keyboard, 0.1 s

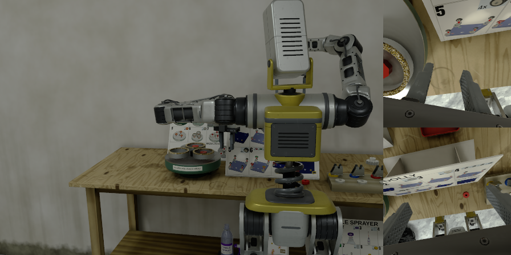R 449 212 1705, 0 100 1, 99 0 -17, 110. L 147 445 1623, 0 100 0, 83 0 -56, 41. Base. Camera 594, -1 21 98, 100 3 0

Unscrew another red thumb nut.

L> a18 r4 w5 e4
